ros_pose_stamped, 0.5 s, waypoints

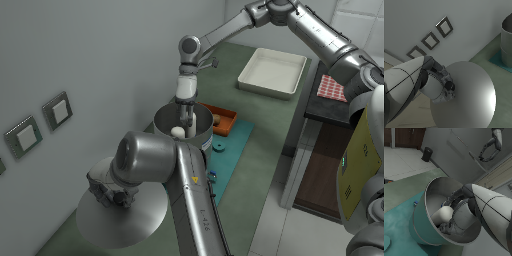R 615 -182 1105, 1 0 -100, -10 99 0, 48, tips 13 18 134, 26 82 135, 6 81 135, -10 45 62. L 636 270 1220, 0 0 -100, -96 30 0, 22, tips 15 -30 134, 25 -68 135, 7 -69 136, -11 -63 131. Base. Camera 371 621 1775, 21 -73 -65, -96 -28 1
right_pose: {position: {x: 0.6153, y: -0.1824, z: 1.1054}, orientation: {x: -0.052, y: 0.999, z: -0.002, w: 0.004}}
right_gripper: {position: 0.0478}
right_thumb: {thumb_x: 0.0132, thumb_y: 0.0177, thumb_z: 0.1340}
right_index: {index_x: 0.0260, index_y: 0.0822, index_z: 0.1354}
right_middle: {middle_x: 0.0064, middle_y: 0.0812, middle_z: 0.1352}
right_ring: {ring_x: -0.0105, ring_y: 0.0450, ring_z: 0.0622}
left_pose: {position: {x: 0.6361, y: 0.2700, z: 1.2202}, orientation: {x: -0.594, y: 0.805, z: 0.000, w: 0.001}}
left_gripper: {position: 0.0222}
left_thumb: {thumb_x: 0.0152, thumb_y: -0.0300, thumb_z: 0.1341}
left_index: {index_x: 0.0250, index_y: -0.0683, index_z: 0.1352}
left_middle: {middle_x: 0.0072, middle_y: -0.0686, middle_z: 0.1361}
left_ring: {ring_x: -0.0111, ring_y: -0.0631, ring_z: 0.1313}
base: {forward: 0.0000, left: 0.0000, turn_left: 0.000}

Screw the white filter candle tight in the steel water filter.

right_pose: {position: {x: 0.6159, y: -0.1811, z: 1.1054}, orientation: {x: -0.578, y: 0.816, z: -0.002, w: 0.002}}
right_gripper: {position: 0.0487}
right_thumb: {thumb_x: 0.0130, thumb_y: 0.0178, thumb_z: 0.1345}
right_index: {index_x: 0.0260, index_y: 0.0825, index_z: 0.1354}
right_middle: {middle_x: 0.0064, middle_y: 0.0825, middle_z: 0.1354}
right_ring: {ring_x: -0.0104, ring_y: 0.0434, ring_z: 0.0697}
left_pose: {position: {x: 0.6373, y: 0.2707, z: 1.2197}, orientation: {x: -0.593, y: 0.805, z: 0.000, w: 0.000}}
left_gripper: {position: 0.0074}
left_thumb: {thumb_x: 0.0107, thumb_y: -0.0485, thumb_z: 0.1289}
left_index: {index_x: 0.0234, index_y: -0.0569, index_z: 0.1316}
left_middle: {middle_x: 0.0062, middle_y: -0.0626, middle_z: 0.1341}
left_ring: {ring_x: -0.0111, ring_y: -0.0637, ring_z: 0.1313}
base: {forward: 0.0001, left: 0.0000, turn_left: 0.000}
